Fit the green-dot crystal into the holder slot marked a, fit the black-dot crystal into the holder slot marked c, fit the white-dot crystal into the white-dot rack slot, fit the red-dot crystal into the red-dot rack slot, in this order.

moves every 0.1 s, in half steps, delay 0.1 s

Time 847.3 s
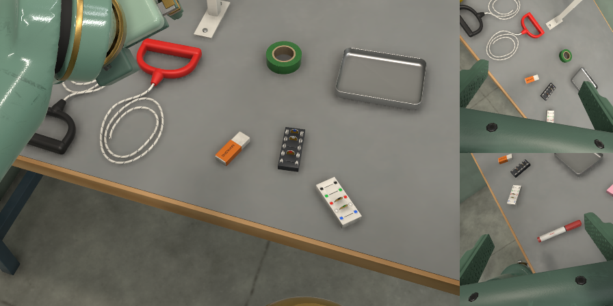C554 R590636346441568543565508576110e683632302 L466605363497572569591473532110e434595268

hold
L500502500
L505512505496504501500
L512530513492512501500e491516527
L519552520486520504500e486532546
L530570528481528507500e484540563
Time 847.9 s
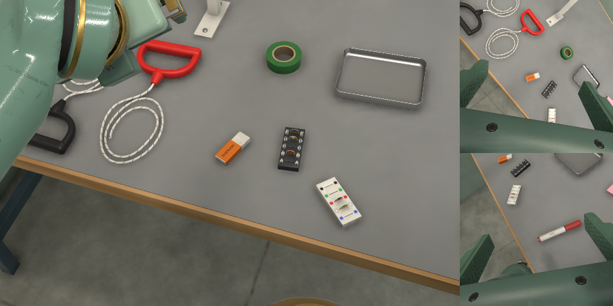C554 R590636346441568543565508576110e683632302 L467608364500574567592474529110e433597271

L547588532475538507500e489544582
L563602532473546510500e494552596
R500498498 L581610530472554514500e502556609
R500498498 L596614522472562518500e514554619
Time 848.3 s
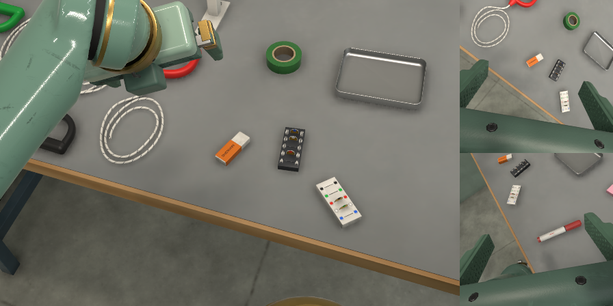C554 R590636346441568543565508576110e683632303 L476626370511584553598482508110e431606287

L608614512470568520500e526556624
L613604501472572520500e540548622
L614596491477574521500e553540616
L609586482481574523500e560532607
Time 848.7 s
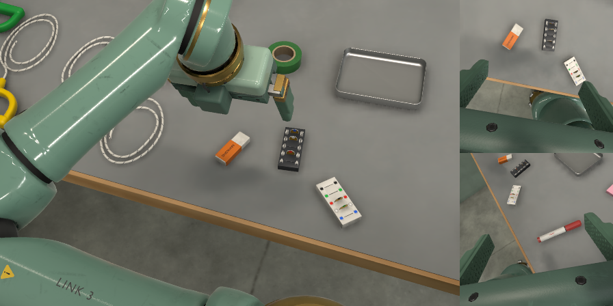C554 R590635346441568544565508576110e683632302 L498650373518595526593493463110e437617312

L598576475483568524500
L585562471487562522500
L569548471488554520500
L553538475490546515500
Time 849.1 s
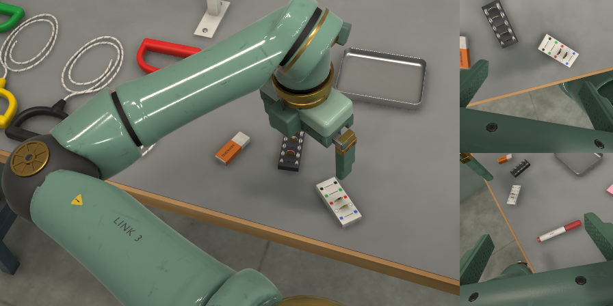C554 R590636346441568543565508576110e683632303 L519666369509599506564499423110e451623333

L536526481493532511500
L521514487497520506500
hold
L502500498
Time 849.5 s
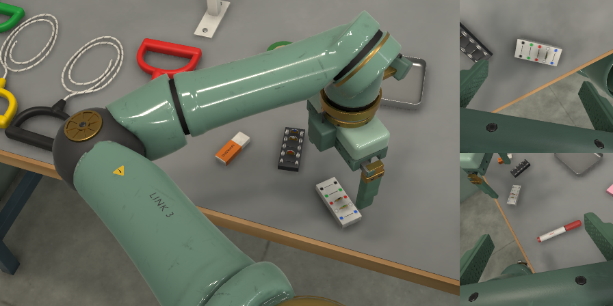C554 R590636346441568543565508576110e683632303 L527673365500600500543500410110e460625341

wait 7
L500498498
hold
hold
hold
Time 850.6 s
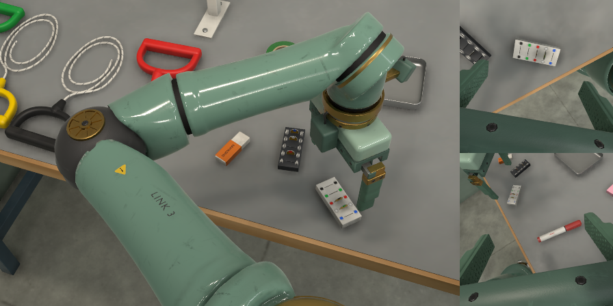C554 R590636346441568543565508576110e683632303 L528673365500600500542499409110e460625341

L505518493500500500460
L511538489502498500460
L512562486502498500460
L511572489500498500460
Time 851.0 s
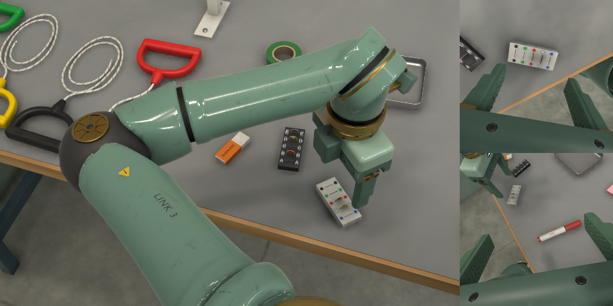C554 R590636346441568543565508576110e683632303 L529678363500600500543500410062e460627341

L507554491500500500460
L503526496500500500474
L500506498
hold
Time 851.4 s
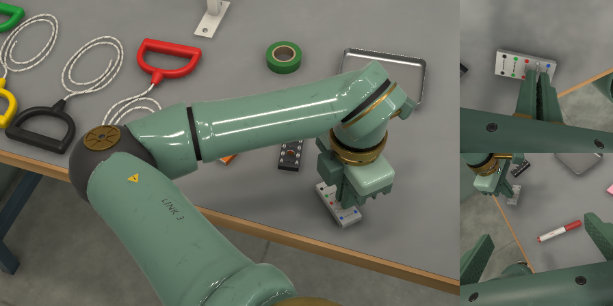C554 R590636346441568543565508576110e683632303 L530688362500600500543500410003e461632341

hold
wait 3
L500504500
L500508498
L500510498
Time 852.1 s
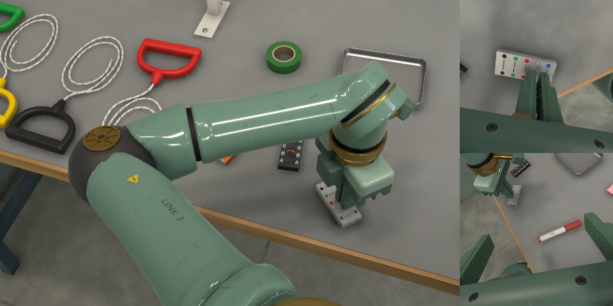C554 R590636346441568543565508576110e683632303 L530688362500600500543500410003e461632341

L500510498
L500510500
L500508502
L498506502
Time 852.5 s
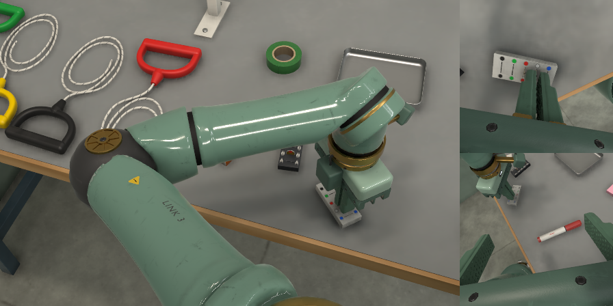C554 R590636346441568543565508576110e683632303 L530690362500600500543500410003e461633341

hold
L500500498
hold
hold
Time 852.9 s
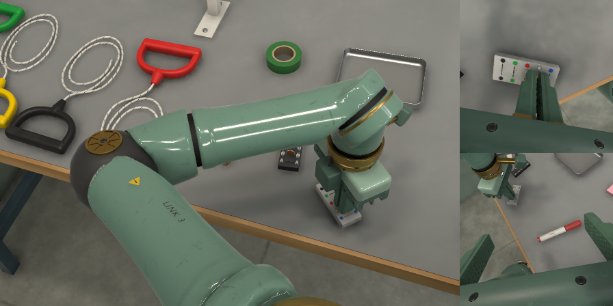C554 R590636346441568543565508576110e683632303 L530691362500600500543500410003e461634340

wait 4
L500500500502500500497
hold
L500498498
L500494498
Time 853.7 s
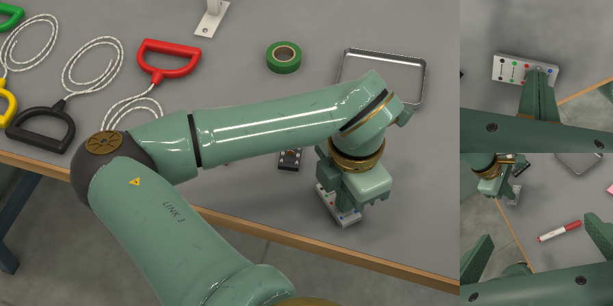C554 R590636346441568543565508576110e683632303 L530691362500600501543501410000e461634340

L498488500
L498484500
L500482498
L500480498
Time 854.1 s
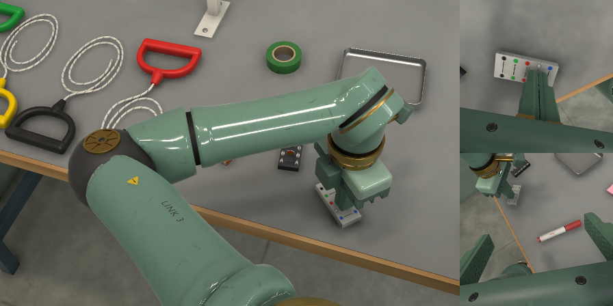C554 R590636346441568543565508576110e683632303 L530689362500600501543501410000e461633340

L498480502500502500500
L493484507498506500500
L486488514498514500500
L479488523500520500500
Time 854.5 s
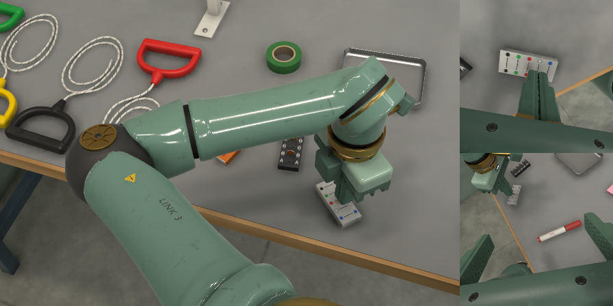C554 R590636346441568543565508576110e683632303 L529685363500600500541500409000e461631341

L474488530500526500500
L470488534500530500500
L468490536500534500500
L467492539502534500500
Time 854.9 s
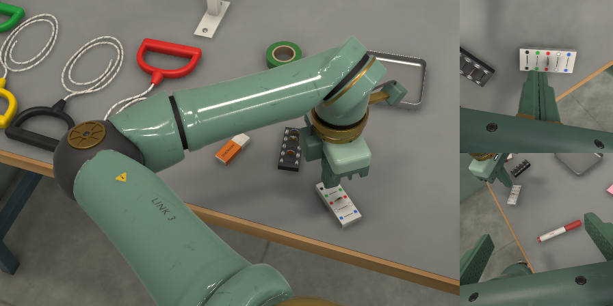C554 R590636346441568543565508576110e683632303 L524683369500600500525500403000e458628339

L466496537502534500500
L466500537500534500500
L468504536500532500500
L470504532500528500500
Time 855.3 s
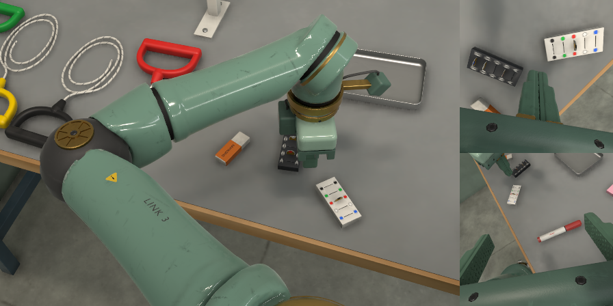C554 R590636346441568543565508576110e683632303 L517683377501600500500500400000e456625338

L475506527502522500500
L484506518502516500500
L491512509500512500500
L497518504
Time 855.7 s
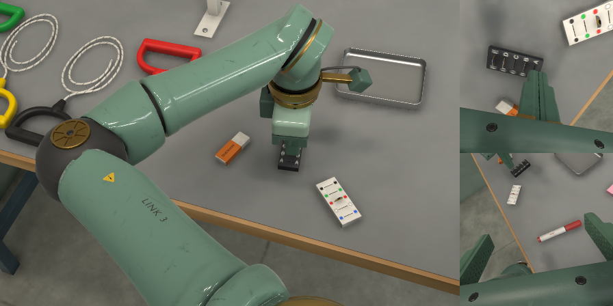C554 R590636346441568543565508576110e683632303 L512684383501600501483501401000e456625337

L500518500
hold
hold
hold
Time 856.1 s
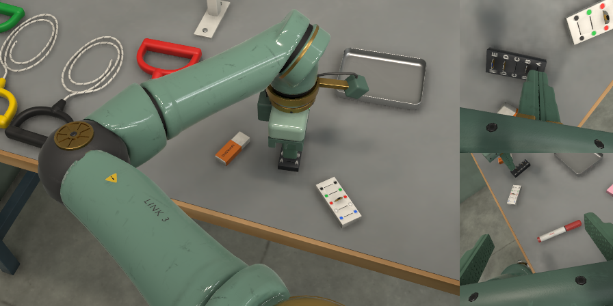C554 R590636346441568543565508576110e683632303 L512687383501600500480500402000e456626338

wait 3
L498506498
L496512499
L496514501500500502500
L498510500
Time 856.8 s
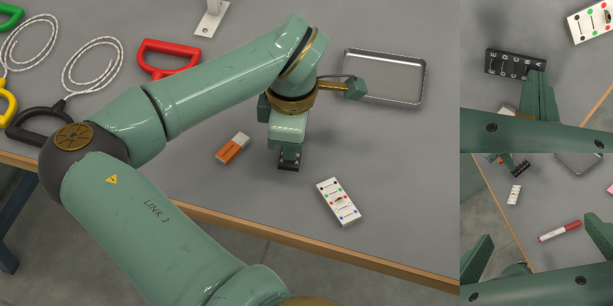C554 R590636346441568543565508576110e683632303 L511688383501600500480501402000e456626337

L500508498
L500506498
hold
hold
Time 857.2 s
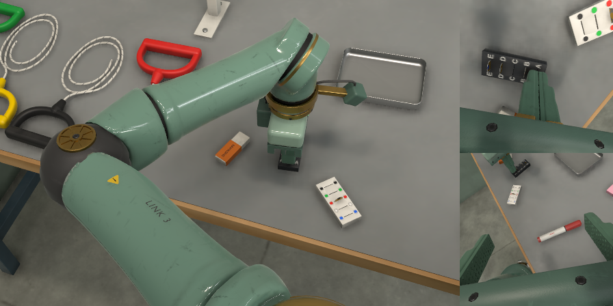C554 R590636346441568543565508576110e683632303 L511690383500600500480500402000e456627337

hold
hold
hold
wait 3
L500502500
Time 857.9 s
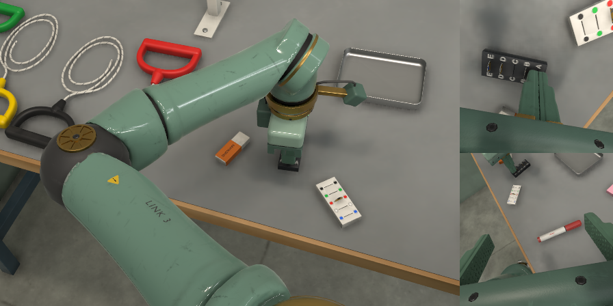C554 R590636346441568543565508576110e683632303 L511691383500600500480500402000e456627337

L500504500
hold
L500502498500500500510
L500500498500500500507
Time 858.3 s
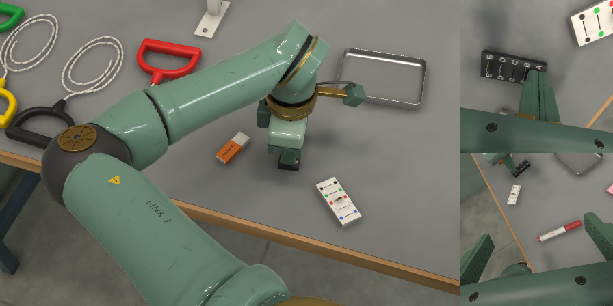C554 R590636346441568543565508576110e683632303 L511691383500600500480500402000e456627337

hold
hold
hold
hold
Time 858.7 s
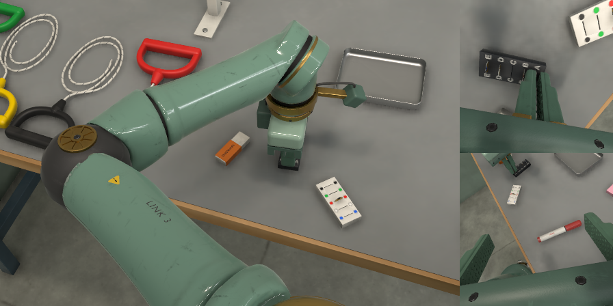C554 R590636346441568543565508576110e683632303 L511691383500600500480500402004e456627337

L500496500
L500490500
L500484500
L502480498
L505482493500494500500
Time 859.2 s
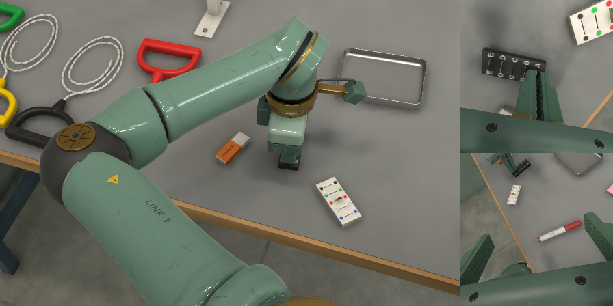C554 R590636346441568543565508576110e683632303 L511689383500600500480500402004e456627337

L509484489500490500500
L516486482500482500500
L521486475500476500500
L526486470500472500500
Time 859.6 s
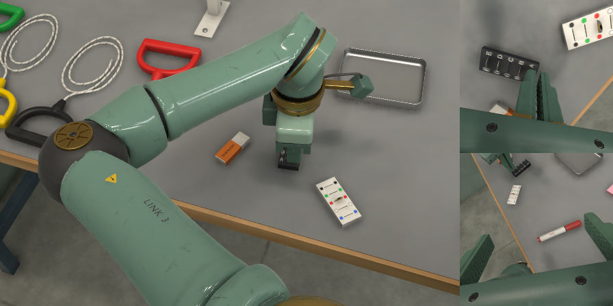C554 R590636346441568543565508576110e683632303 L513686381500600501490501401004e456626338

L530488468500468500500
L532492468500466498500
L532496468500466498500
L532500466500466500500
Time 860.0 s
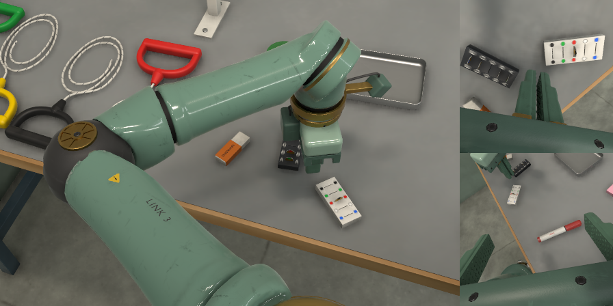C554 R590636346441568543565508576110e683632303 L520684374501600501513501401004e457627338

L532504466500466500500
L528506470500470500500
L525508475500474500500
L519510479500480500500
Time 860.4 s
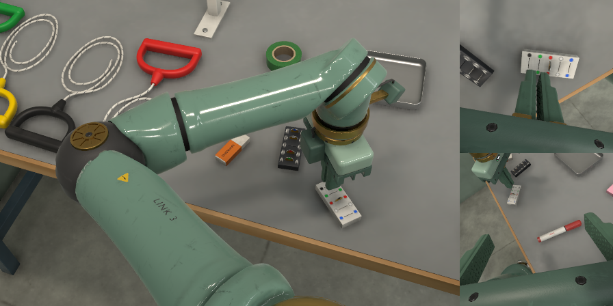C554 R590636346441568543565508576110e683632303 L526685368500600501535501407004e459629340

L512510484500486498500
L507508491
L502508498500498500500
L500506500
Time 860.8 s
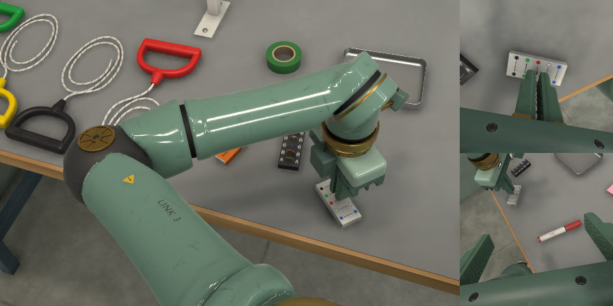C554 R590635346441568543565508576110e683632303 L528687365501600501543500410004e460631340

hold
hold
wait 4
L500502498
L502506498
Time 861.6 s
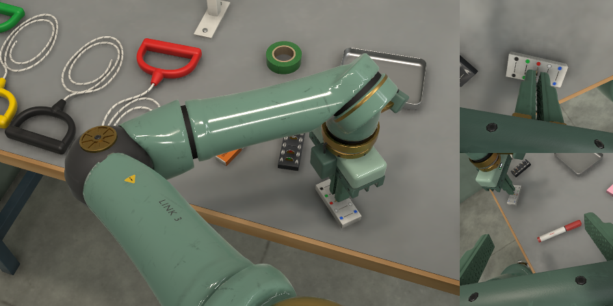C554 R590636346441568543565508576110e683632303 L528688365501600501543501410004e460632340

L502510498
L500510498
L500510500
L498508500
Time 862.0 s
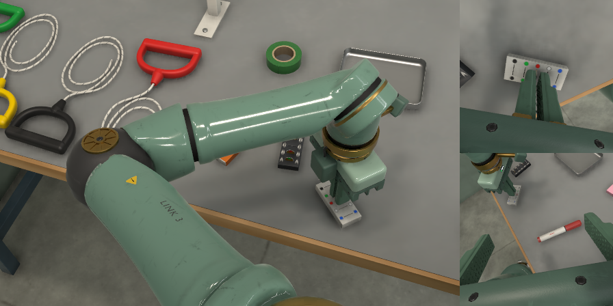C554 R590636346441568543565508576110e683632303 L528690365500600501543501410004e461633340

L500506500
hold
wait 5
L500500500
L500502500500500500497
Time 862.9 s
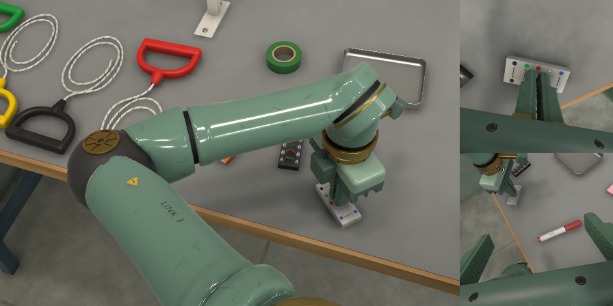C554 R590636346441568543565508576110e683632303 L528691365500600501543501410004e461633340

hold
hold
hold
L500498498
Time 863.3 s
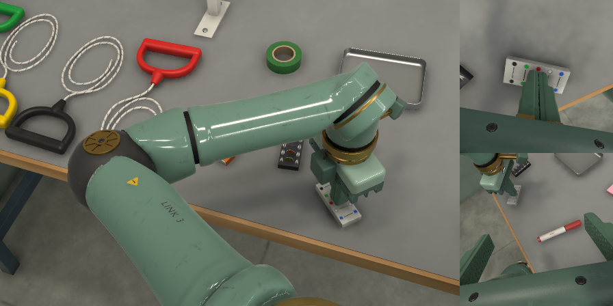C554 R590636346441568543565508576110e683632303 L529691365500600501543500410000e461633340

L500496498
L500492498
L500486500
L500482500
L498480498
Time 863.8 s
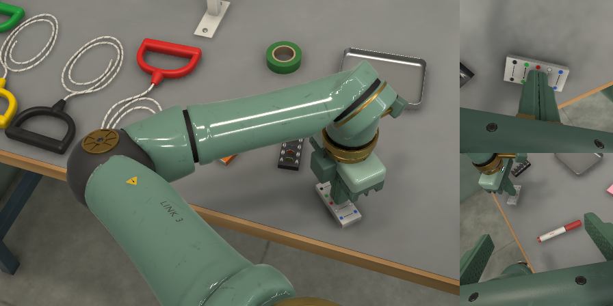C554 R590636346441568543565508576110e683632303 L528690365500600501543501410000e461633340

L498480500
L495482507500504500500
L492486513498510500500
L485488522498518500500
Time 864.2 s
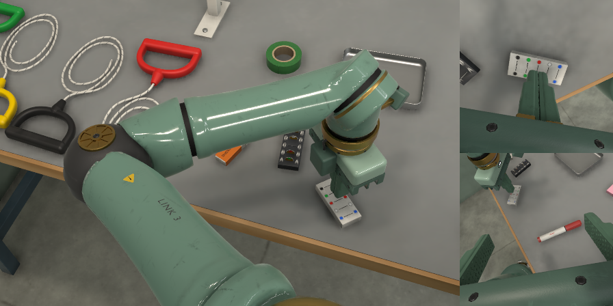C554 R590636346441568543565508576110e683632303 L528686366501600501542501409000e460631340

L480488531500524500500
L475488538500528500500
L473488542500532500500
L471492544502534500500
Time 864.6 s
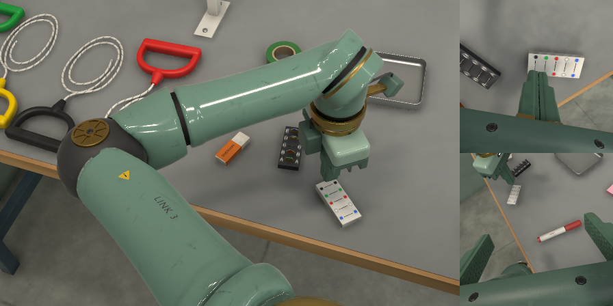C554 R590636346441568543565508576110e683632303 L524684372501600500527500404000e459628340

L471494544502534500500
L472498546500534500500
L472500546500534500500
L475504540500532502500
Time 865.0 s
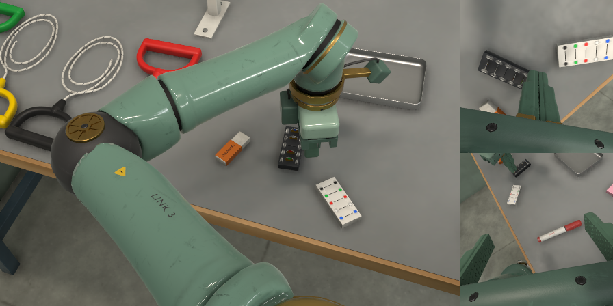C554 R590635346441568543565508576110e683632303 L518683382501600500503500400000e459625340

L476506535502528502500
L483506526502520500500
L488508518500514500500
L493514509500508500500
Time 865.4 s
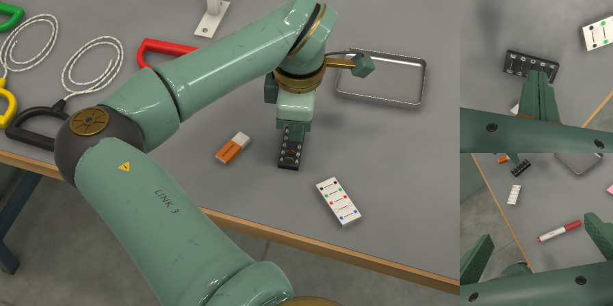C554 R590636346441568543565508576110e683632303 L513684389501600500483500401000e460624341

L498518502
L500514500
hold
hold
